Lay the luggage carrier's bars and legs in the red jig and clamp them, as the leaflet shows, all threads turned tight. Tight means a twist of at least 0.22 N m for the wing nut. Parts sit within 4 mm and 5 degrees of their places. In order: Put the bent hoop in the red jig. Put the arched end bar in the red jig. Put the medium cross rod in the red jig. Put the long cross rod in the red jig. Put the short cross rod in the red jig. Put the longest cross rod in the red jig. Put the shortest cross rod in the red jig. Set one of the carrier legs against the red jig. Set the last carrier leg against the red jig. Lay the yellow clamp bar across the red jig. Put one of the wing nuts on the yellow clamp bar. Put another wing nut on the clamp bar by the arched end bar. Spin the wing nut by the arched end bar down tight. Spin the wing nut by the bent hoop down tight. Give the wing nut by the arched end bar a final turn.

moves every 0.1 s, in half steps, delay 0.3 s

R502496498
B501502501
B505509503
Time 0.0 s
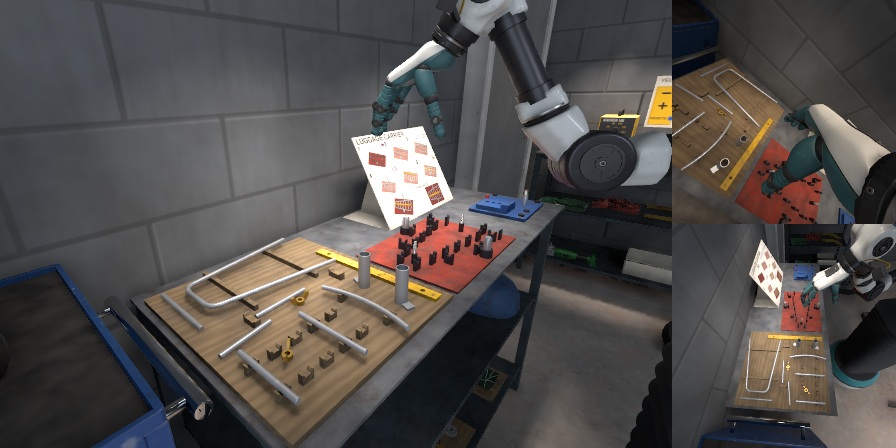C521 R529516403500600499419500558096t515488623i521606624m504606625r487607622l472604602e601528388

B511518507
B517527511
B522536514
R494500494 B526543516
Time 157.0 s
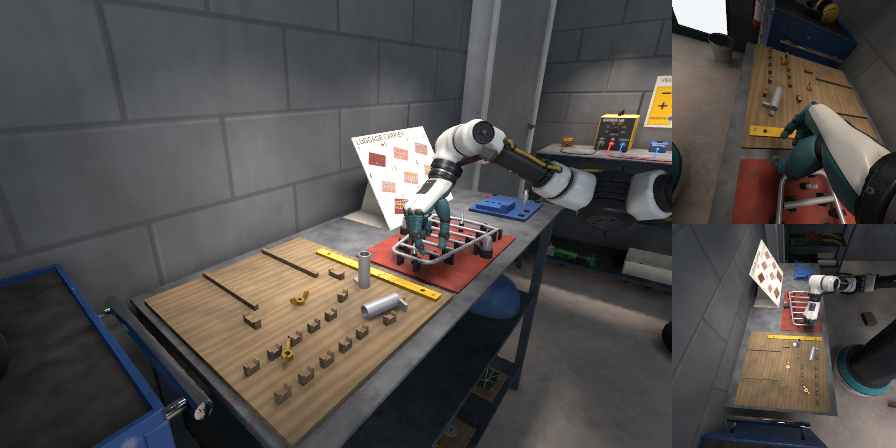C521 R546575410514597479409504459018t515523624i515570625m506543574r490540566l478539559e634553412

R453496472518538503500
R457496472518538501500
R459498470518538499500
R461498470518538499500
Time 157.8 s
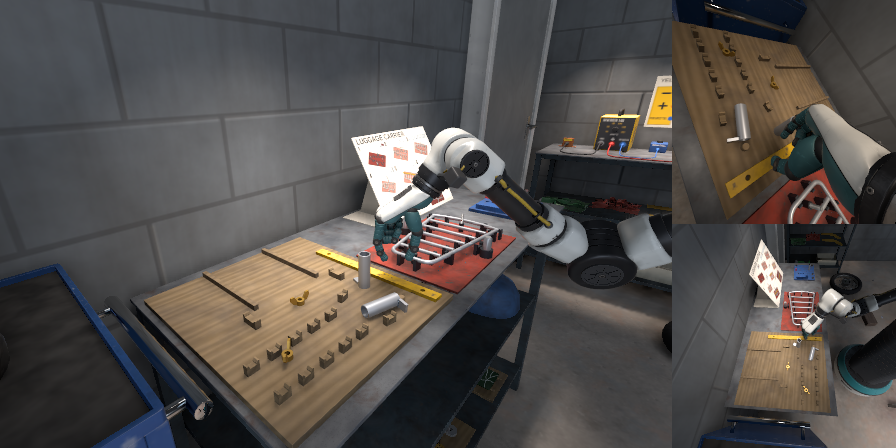C521 R526575401504600499401504514019t515523624i515570625m506543574r490540566l478539559e614570386

R472502463518540491500
R476504463518538491500
R478504463518538489500
R480504461518538489500
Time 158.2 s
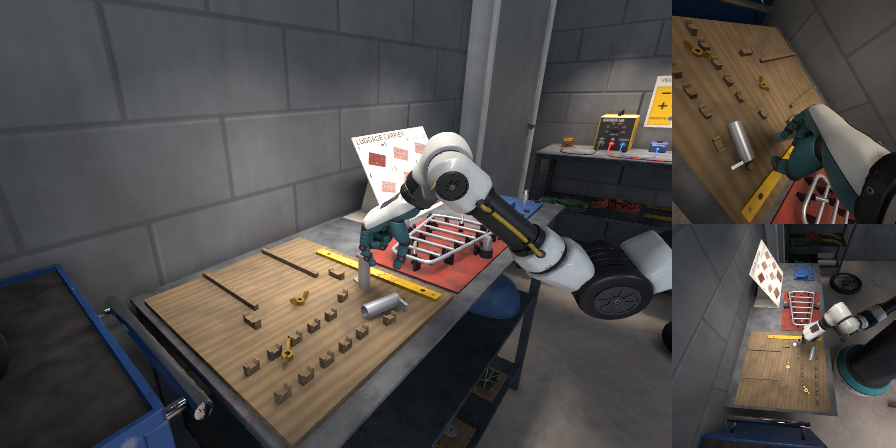C521 R520576395507599507407504537019t515523624i515570625m506543574r490540566l478539559e603571367

R480502461516538489500
R480504461516538491500
R480502463516538491500
R480502463516538491500
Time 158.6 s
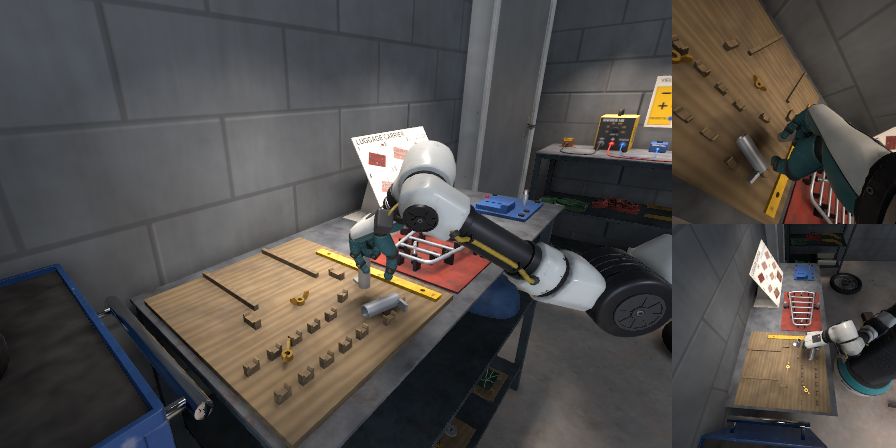C521 R515577388518597516422504563019t515523624i515570625m506543574r490540566l478539559e595566352

R482502467514534491500
R489500478510522494500
hold
R502496498502502500500
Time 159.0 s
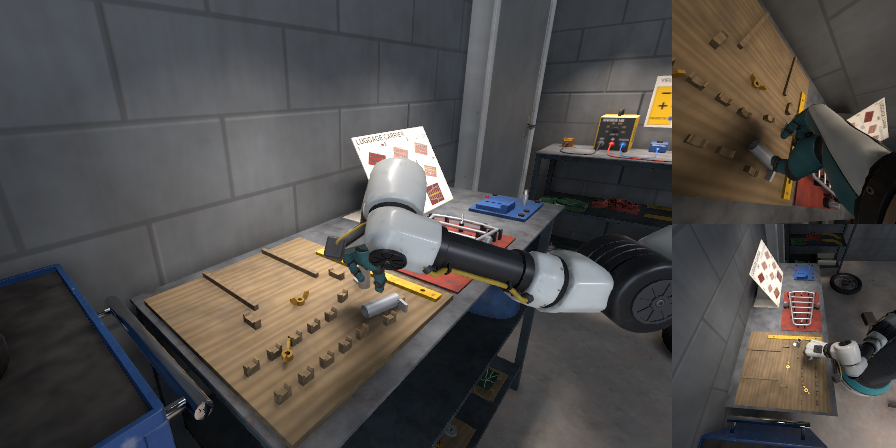C521 R511578381529594519441501581019t515523624i515570625m506543574r490540566l478539559e588557342

hold
hold
hold
R506518500
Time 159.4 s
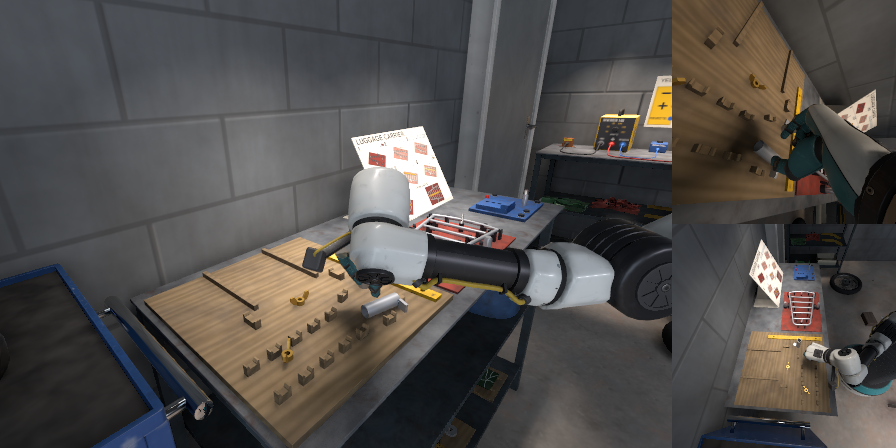C521 R510579379532593520447500585019t515523624i515570625m506543574r490540566l478539559e585550339

R508538502
R510550504
R506542504
R508536502
R506526502
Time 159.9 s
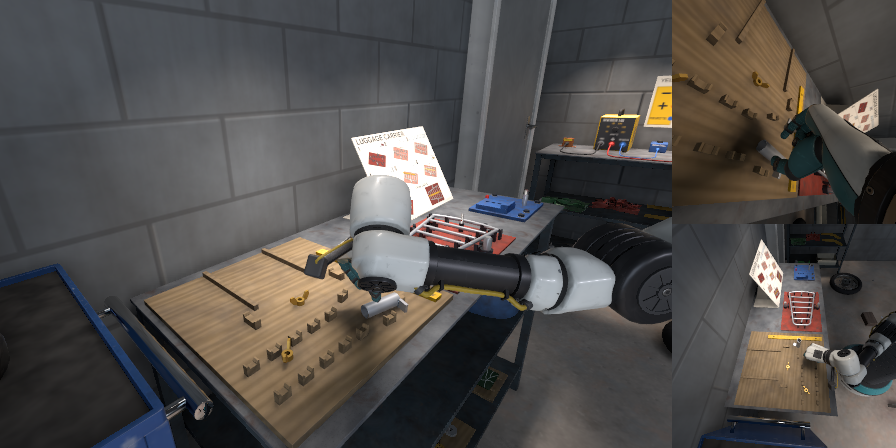C521 R510582379532593520447500585019t515523624i515570625m506543574r490540566l478539559e586553339

R504512500
hold
hold
R504496498t500505500i500496500
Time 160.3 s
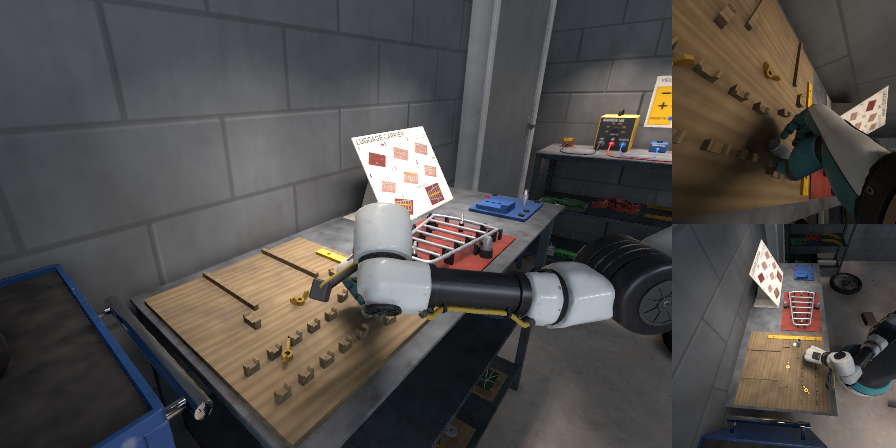C521 R511590380532593520447500585019t515523624i515570625m506543574r490540566l478539559e588556340

hold
Ri500496500
Rt500503500i500496500
Rt500503500i500496500
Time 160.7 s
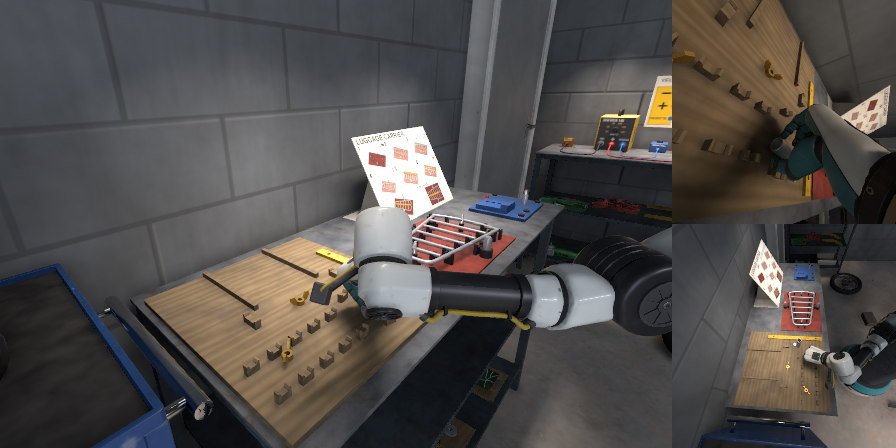C521 R511591380532593520447500585016t515525624i516569625m506543574r490540566l478539559e588556340

Ri500496500
Ri500497499
R502496498t501507498i501492497m500500498r500500498l501500498
Rt501512497i502487496m500500497r500500497
Rt501513496l501500497
Rt501514496i501488496m500500497r500500497
